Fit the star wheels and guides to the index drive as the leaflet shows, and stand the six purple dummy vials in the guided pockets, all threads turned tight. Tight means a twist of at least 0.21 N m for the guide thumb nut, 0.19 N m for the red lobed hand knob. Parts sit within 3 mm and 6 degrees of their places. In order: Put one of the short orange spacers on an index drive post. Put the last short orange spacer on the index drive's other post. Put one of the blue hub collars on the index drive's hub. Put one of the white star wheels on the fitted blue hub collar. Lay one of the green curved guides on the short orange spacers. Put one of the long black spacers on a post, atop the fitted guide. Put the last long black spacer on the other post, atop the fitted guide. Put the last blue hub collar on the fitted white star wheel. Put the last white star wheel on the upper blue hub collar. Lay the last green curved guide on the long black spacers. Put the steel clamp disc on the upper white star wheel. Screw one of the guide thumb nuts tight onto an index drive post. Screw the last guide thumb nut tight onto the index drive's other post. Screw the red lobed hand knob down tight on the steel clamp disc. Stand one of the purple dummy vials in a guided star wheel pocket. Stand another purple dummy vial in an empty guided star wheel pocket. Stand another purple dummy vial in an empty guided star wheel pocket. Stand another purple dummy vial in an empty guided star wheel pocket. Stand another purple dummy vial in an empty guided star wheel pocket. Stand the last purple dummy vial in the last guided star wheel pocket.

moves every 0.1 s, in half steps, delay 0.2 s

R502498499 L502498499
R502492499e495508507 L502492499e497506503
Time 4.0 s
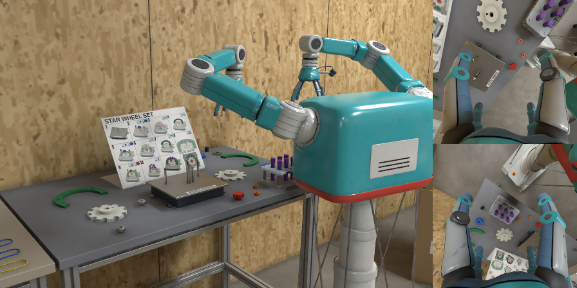C516 R586581694500600500411500455126t500427623i572500623m500572623r428500623e654541717 L514589679500600501589500545126t500573623i573500623m500427623r427500623e483549615

R500478497e487514513 L502478499e494508508
R500462497e483508514 L500462497e492500512
R502452499e483498511 L500450497e495490512
R502444499e482490507 L502444499e496486514
R502448499e485486504 L502450499e497482513
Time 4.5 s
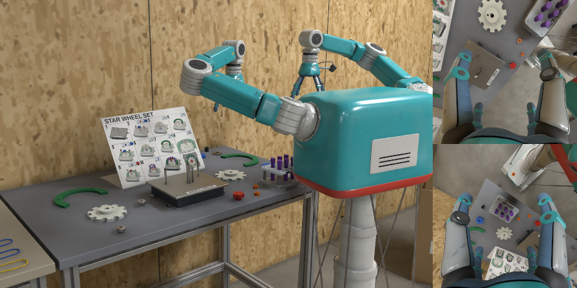C516 R586574694500600500411500455126t500427623i572500623m500572623r428500623e651542720 L514582679500600501590500545126t500573623i573500623m500427623r427500623e482549617

R500456497e487484503 L500456497e498482510
R500464497e488486505 L500464497e498486510
R500474497e490492506 L502474499e496490508
Re492504506 Le498500504
hold
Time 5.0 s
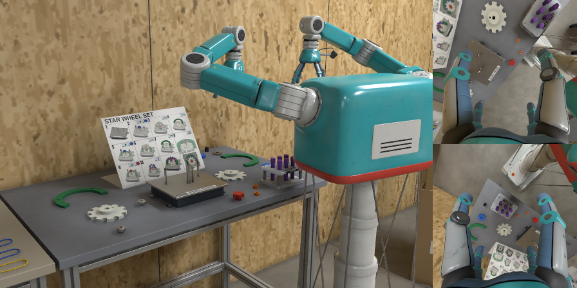C516 R586563694500600500411500455126t500427623i572500623m500572623r428500623e648538721 L514571679500600501589500545126t500573623i573500623m500427623r427500623e481545620

hold
hold
hold
R513508503500502500500t500507500i494500500m500494500r506500500e518496506 L504514499500494500500t500493500i493500500m500507500r507500500e499498496
R526522509500504500500t500512500i488500500m500488500r512500500e540492511 L511534501500488500500t500488500i488500500m500512500r512500500e496494493
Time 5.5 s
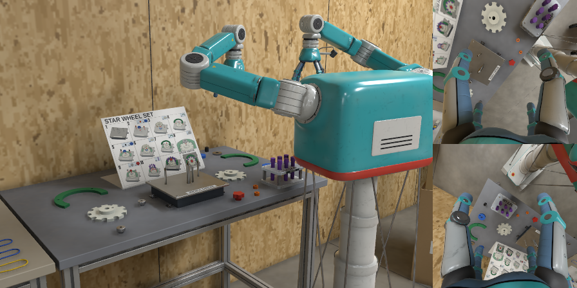C516 R586563694500600500411500455126t500427623i572500623m500572623r428500623e647539721 L514571679500600501590500545126t500573623i573500623m500427623r427500623e481545621

R544540515500506500500t500511500i489500500m500489500r511500500e565486516 L521558503500482500500t500489500i489500500m500511500r511500500e499494493
R558552519500508500500t500509499i490500499m500490499r510500499e581484516 L527578504500476500500t500491500i489500500m500511500r511500500e497508500
R566560523500510500500t500506500i490500500m500490500r510500500e584504519 L528590505500472500500t500494500i489500500m500511500r511500500e498528510
R567566524500512500500t500505500i489500500m500489500r511500500 L529596507500470500500t500495500i489500500m500511500r511500500e499540517
R567568524500512500500t500505500i488500500m500488500r512500500 L529598507500470500500t500495500i489500500m500511500r511500500e501542520
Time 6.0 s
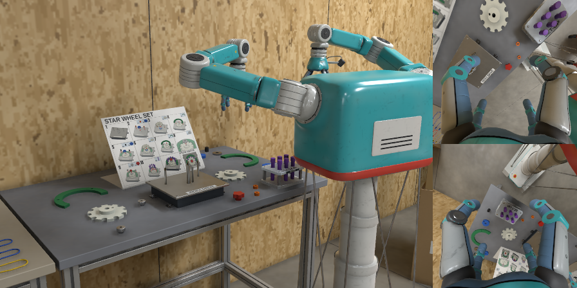C516 R598575699500600500408500461101t500443623i557500623m500557623r443500623e664537725 L519589681500600500580500561100t500558624i556500624m500444624r444500624e480547620

R569566526500510500500t500506500i489500500m500489500r511500500 L529596507500470500500t500494500i489500500m500511500r511500500
R569566523500510500500t500507500i490500500m500490500r510500500 L531596506502470499500t500493500i489500500m500511500r511500500e505560525
R569566523502512499500t500508500i495500500m500495500r505500500 L531598506502468499500t500492500i488500500m500511500r512500500
R570566525502512499500t500509500i496500500m500496500r504500500 L531596506501468502500t500491500i488500500m500512500r512500500
R570566525500510500500t500508500 L529598504501470502500t500491500i488500500m500512500r512500500
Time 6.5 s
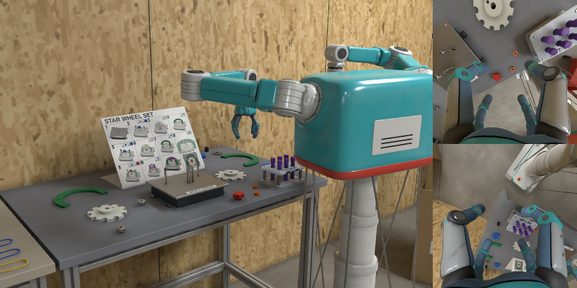C516 R619596707500600500404500472075t500453623i542500623m500542623r458500623e686547728 L528619683500600500556500583072t500547624i538500624m500461624r462500624e481561627

R570566525500510500500t500506499i486500497m500486497r514500497e578546484 L531596506500470500500t500489500i487500500m500513500r513500500
R567566524500510500500t500502500i499500500m500499500r501500500 L528596505500470500500t500488500i489500500m500512500r511500500
R563562523500510500500t500501500 L525592505500474500500t500487499i494500499m500506499r506500499
R559554521502510499500 L522582505500478500500t500487499i496500499m500504499r504500499
R544542515502508499500 L514562501500486500500t500496498i492500497m500508497r508500497
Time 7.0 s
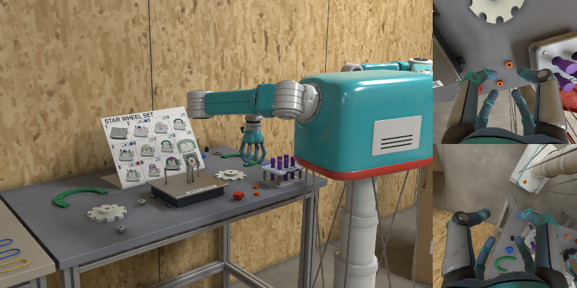C516 R635613714499600500402499481064t500460623i537500623m500537623r463500623e707558723 L534644685500600500534500594042t500531624i524500624m500476624r476500624e486578633

R529526510500504500500 L504538499t500488495i478500490m500522490r522500490
R514512504 L502518499503500500500t500499500i498500500m500502500r502500500
R506502500 L502506499t500489497i489500495m500511495r511500495
Lt500503503i511500505m500489505r489500505
Lt500502503
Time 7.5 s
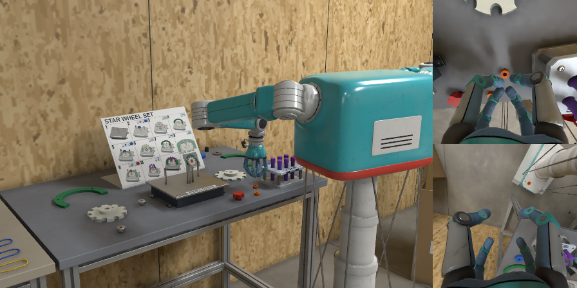C516 R642620717500600500401500484066t500460623i539500623m500539623r461500623e714560720 L536654686500600500528500596019t500520621i512500620m500488620r488500620e489584634

L500498497t500504503
hold
hold
hold
Lm500499500
hold
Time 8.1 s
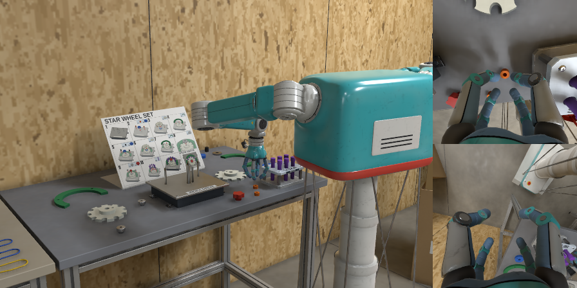C516 R642620717500600500401500484066t500460623i539500623m500539623r461500623e714560720 L536654686500600500528500596030t500522624i521500623m500479623r479500623e489584633

R500496497 L502494499
R500494497
hold
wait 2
L499510498500490500500
L499524498500482500500
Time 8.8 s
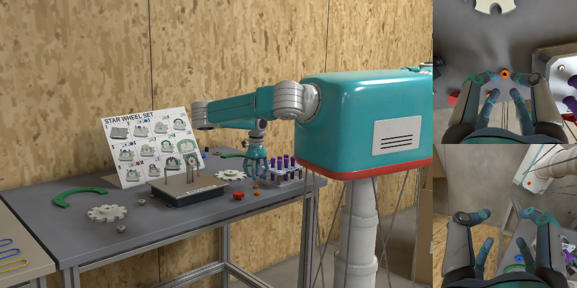C516 R642620716500600500401500484066t500460623i539500623m500539623r461500623e714559720 L536654686500600500528500596030t500522624i521500623m500478623r479500623e489584633

L500536497500482500500
L502540499500486500500
L502532499
L500520500500498500500t500495500i496500500m500504500r504500500
L499510498t500494500i495500500m500505500r505500500
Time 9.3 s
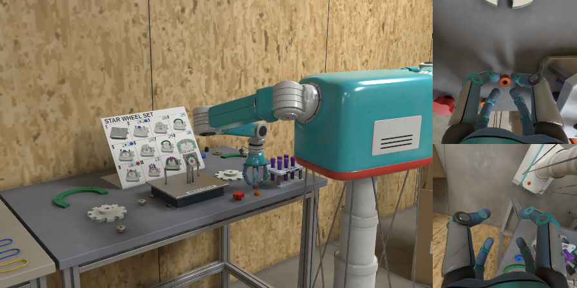C516 R642620716500600500401500484066t500460623i539500623m500539623r461500623e714559720 L536663686500600500516500599030t500522624i521500623m500478623r479500623e490590633

L502504499t500494500i495500500m500505500r505500500
Lt500496500i495500500m500505500r505500500
Lt500496498i495500498m500505498r505500498
Lt500491496i487500494m500513494r513500494
Lt500486492i481500489m500519489r519500489
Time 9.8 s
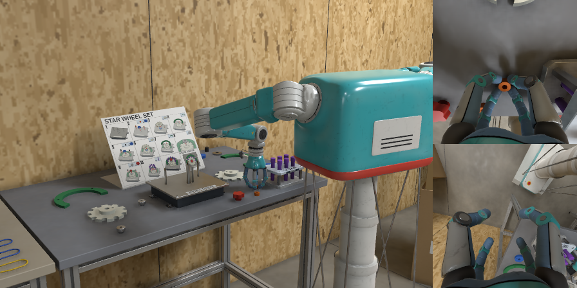C516 R642620716500600500401500484066t500460623i539500623m500539623r461500623e714559720 L536665686500600500516500599017t500514623i515500623m500484623r485500623e491590633

L502494499
L502482499
L494466500500496500500t500489494i484500491m500516491
L476448499500482500500m500517491
L457438499500466500500
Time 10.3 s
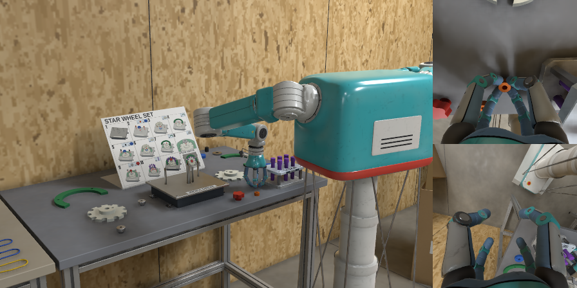C516 R642620716500600500401500484066t500460623i539500623m500539623r461500623e714559720 L535660686500600500513500599014t500513622i513500622m500486622r486500622e490589633

R500498497 L433438498500448500500
L415442498498434501500e465458461
L406446500498426501500
L406446500500426500500
L408446499501426502500
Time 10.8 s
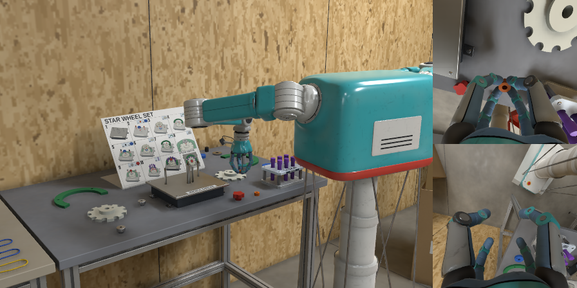C516 R642620716500600500401500484066t500460623i539500623m500539623r461500623e714560720 L514645686500600500458500591013t500513622i513500622m500486622r486500622e482579624

L408446499500426503500
L408444499498426501500
L408446499498428501500
L411450499498430501500
L419458500501436502500
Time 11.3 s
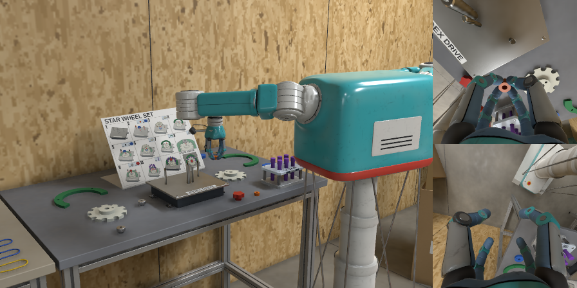C516 R642620716500600500401500484066t500460623i539500623m500539623r461500623e714560720 L489630686500600500409500542013t500513622i513500622m500486622r486500622e477571615

L449486498501460502500
L479512497500482500500
L496516498
L498508501
hold
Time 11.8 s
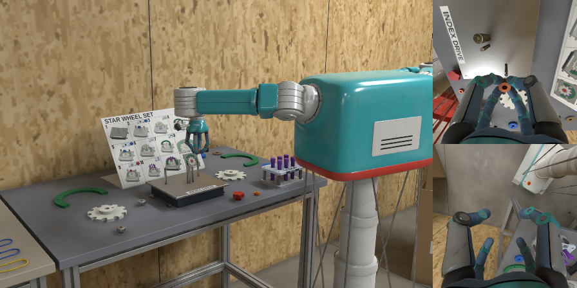C516 R642620716500600500401500484066t500460623i539500623m500539623r461500623e714560720 L479629686500600500401500517013t500513622i513500622m500486622r486500622e476569614

L500498497
hold
hold
hold
L502508499
L503518500
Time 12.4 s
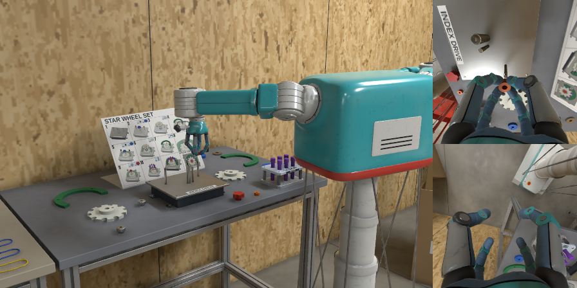C516 R642620716500600500401500484066t500460623i539500623m500539623r461500623e714560720 L479630686500600500401500517013t500513622i513500622m500486622r486500622e476570614

L501522502
L500522500
L502522499
L502518499
L502510499
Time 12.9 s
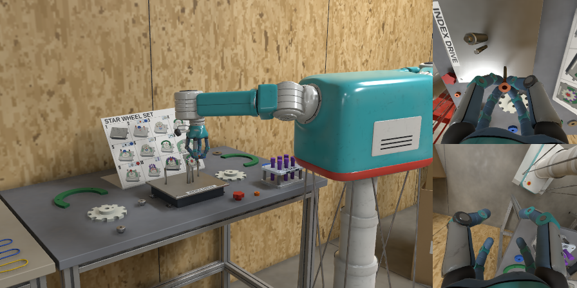C516 R642620716500600500401500484066t500460623i539500623m500539623r461500623e714560720 L479636686500600500401500517013t500513622i513500622m500486622r486500622e477573615

hold
hold
hold
L502514499500498500500
L500532497
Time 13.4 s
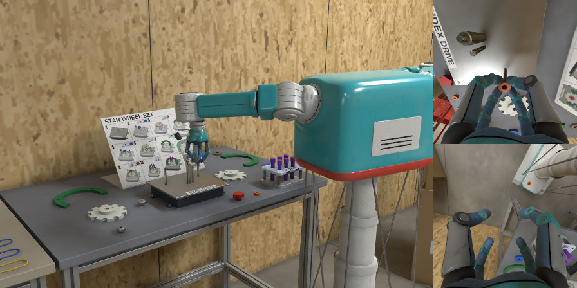C516 R642620716500600500401500484066t500460623i539500623m500539623r461500623e714560720 L479638687500600500401500517013t500513622i513500622m500486622r486500622e477573615

L500548497
L502554499
L500546497
L502530496t500491495i487500493m500513493r513500493
L502516496t500497499i495500498m500505498r505500498
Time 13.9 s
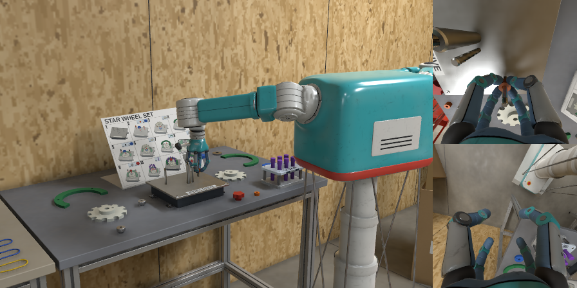C516 R642620716500600500401500484066t500460623i539500623m500539623r461500623e714560720 L479650687500600500401500516013t500513622i513500622m500486622r487500622e478579616

L500506497t500501500i501500500m500499500r499500500
Lt500502500i502500500m500498500r498500500
Lt500503500i503500500m500497500r497500500
Lt500504500i504500500m500496500r497500500
L502498499t500504500r497500500
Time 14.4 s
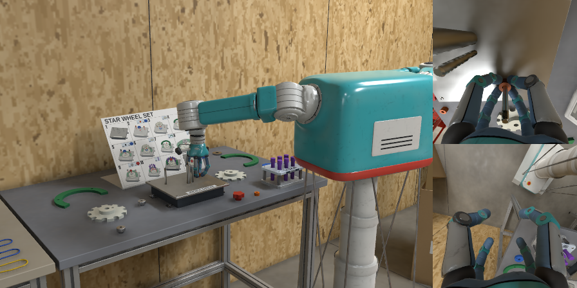C516 R642620716500600500401500484066t500460623i539500623m500539623r461500623e714560720 L479652686500600500401500516019t500515622i516500622m500483622r484500622e479581616

Lt500504500m500498500r497500500
L502496499t500503500r497500500
L500480500
L500456500r499500500
L500428500i501500500m500499500
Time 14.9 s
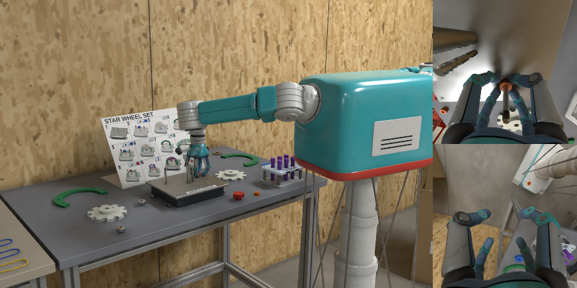C516 R642620716500600500401500484066t500460623i539500623m500539623r461500623e714560720 L479649687500600500401500516026t500520622i519500622m500481622r480500622e479580616

L506410498500504500500t500501501i502500501r499500501
L522408492500522500500m500498501
L546424483500542500500t500501501i502500501r499500501
L572466474500564500500
L590508467499582498500i501500500e497494490
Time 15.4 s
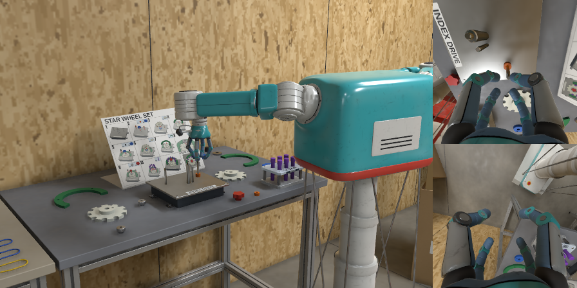C516 R642620716500600500401500484066t500460623i539500623m500539623r461500623e714560720 L484630685499600500405499532028t500521623i520500623m500479623r479500623e476570613

L595532464499588498500
L594534466500588497500
L595536464499588498500
L597536466500588500500
L597536466502588499500
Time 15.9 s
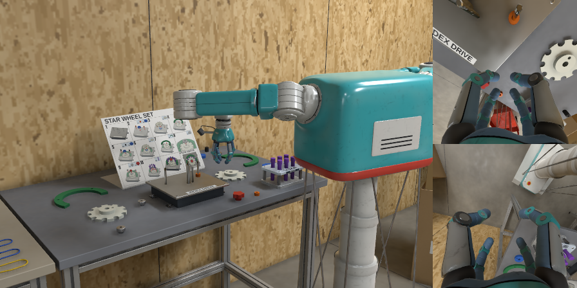C516 R642620716500600500401500484066t500460623i539500623m500539623r461500623e714560720 L512638675499600500466500594029t500521623i521500623m500479623r479500623e476572613

L594536466500588497500
L588538468499582498500
L578538471500570500500
L549536480502544499500
L519530492502518499500
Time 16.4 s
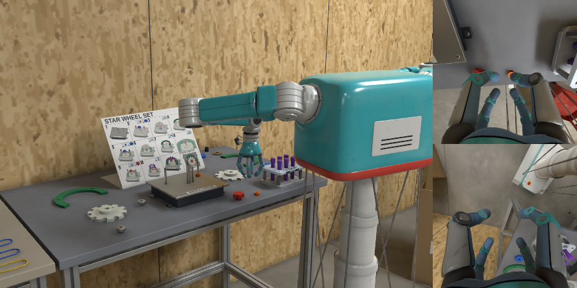C516 R642620716500600500401500484066t500460623i539500623m500539623r461500623e714560720 L535649667500600500538500593029t500521623i521500623m500479623r479500623e480581621

L503520497
L502508499
hold
hold
L499498498
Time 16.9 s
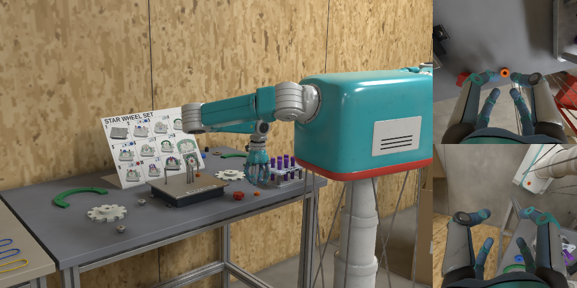C516 R642620716500600500401500484066t500460623i539500623m500539623r461500623e714560720 L536653666500600500541500591029t500521623i521500623m500479623r479500623e482584621

hold
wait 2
L500510500
L498524501
L498538501
L500544500
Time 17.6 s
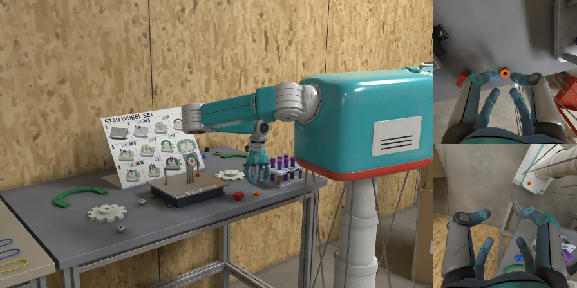C516 R642620716500600500401500484066t500460623i539500623m500539623r461500623e714560720 L536655666500600500541500591029t500521623i521500623m500479623r479500623e482586621

L500536500
L502522499t500495500i495500500m500504500r505500500
L502510499t500494500m500505500
L502504499t500494500i494500500m500505500r506500500
Lt500498499i498500499m500502499r502500499
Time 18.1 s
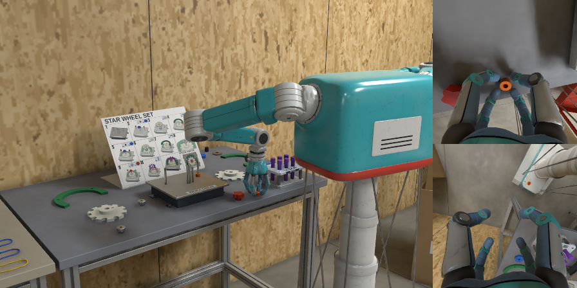C516 R642620716500600500401500484066t500460623i539500623m500539623r461500623e714560720 L536665667500600500541500591025t500519623i520500624m500480623r480500623e484591621

Lt500493496i489500495m500511495r511500495
Lt500487493i482500490m500519490r518500490
Lt500485492i478500487m500522487r522500487
L502496499i480500488m500521488
L502484499e498486504
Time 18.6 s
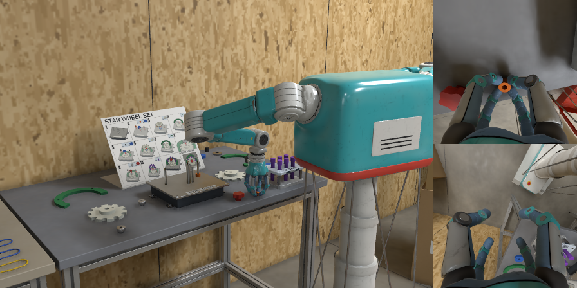C516 R642620716500600500401500484066t500460623i539500623m500539623r461500623e714560720 L536665667500600500541500591014t500513622i513500622m500486622r486500622e484591621

L497468500500502500500r520500488
L480452498500506500500
L462442498500512500500
L439442496500520500500
L418450496500526500500
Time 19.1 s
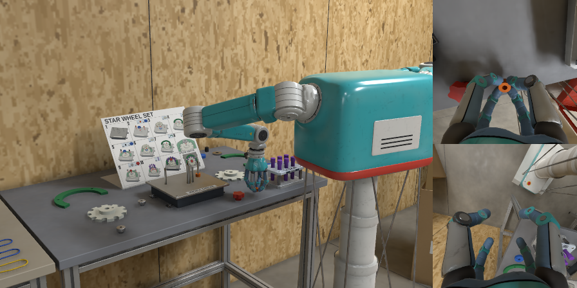C516 R642620716500600500401500484066t500460623i539500623m500539623r461500623e714560720 L532656667500600500545500589014t500513622i513500622m500486622r486500622e481583619

L410452495500528500500
L410452495499528498500
L410454495499530498500
L410454495500530500500
L410452495501530502500
